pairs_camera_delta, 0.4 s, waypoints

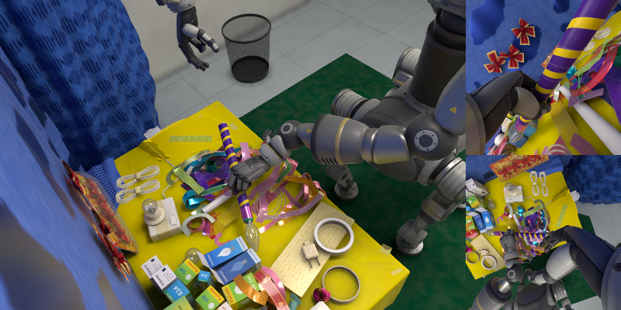R -54 -222 863, 73 68 8, -46 40 79, 50, tips 13 8 105, 19 71 106, 5 70 105, -9 34 55, -18 32 50. L 9 92 986, -27 82 50, 85 -4 53, 0, tips 12 -34 103, 19 -43 103, 5 -41 103, -8 -37 47, -18 -35 43. Camera 879, -11 -63 -77

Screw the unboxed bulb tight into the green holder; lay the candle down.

R: position x=+0 y=+0 z=+0 grip=+1 thumb thumb_x=+0 thumb_y=+0 thumb_z=+0 index index_x=+0 index_y=-1 index_z=+0 middle middle_x=+0 middle_y=+0 middle_z=+0 ring ring_x=+0 ring_y=+0 ring_z=+0 little little_x=+0 little_y=+0 little_z=+0 | L: position x=+1 y=+2 z=+3 rotation rx=-0.4 ry=+2.5 rz=-3.1 thumb thumb_x=+0 thumb_y=-11 thumb_z=-4 index index_x=-1 index_y=+6 index_z=-2 middle middle_x=-1 middle_y=+3 middle_z=-2 ring ring_x=+0 ring_y=+1 ring_z=+0 little little_x=+0 little_y=+0 little_z=+0
